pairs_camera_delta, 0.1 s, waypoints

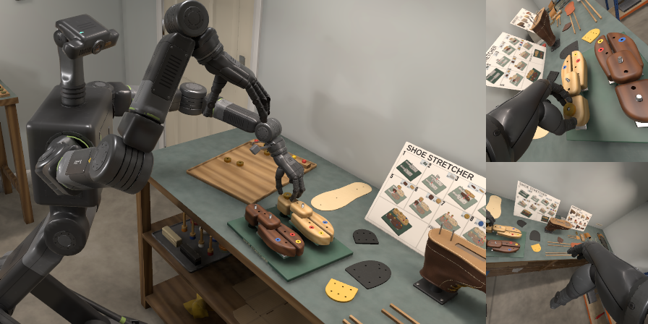R -17 -106 1134, -6 88 47, 100 3 7, 96, tips 15 -12 123, 21 106 124, 4 106 125, -13 107 122, -28 104 102. L 147 105 1770, -6 87 48, -81 -32 50, 33, tips 15 -22 124, 24 -71 126, 6 -71 125, -10 -41 65, -21 -39 59. Base. Camera 1022, 6 -88 -47

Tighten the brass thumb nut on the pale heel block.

R: position x=+1 y=+1 z=-1 rotation rx=+0.1 ry=+0.1 rz=+0.0 | L: position x=+1 y=+1 z=-1 rotation rx=+0.8 ry=-17.5 rz=-9.7 grip=-1 thumb thumb_x=+0 thumb_y=+0 thumb_z=+0 index index_x=+0 index_y=+0 index_z=+0 middle middle_x=+1 middle_y=+0 middle_z=+0 ring ring_x=+0 ring_y=+0 ring_z=+0 little little_x=+0 little_y=+0 little_z=+1 | base forward=+0 left=+0 turn_left=+0.0
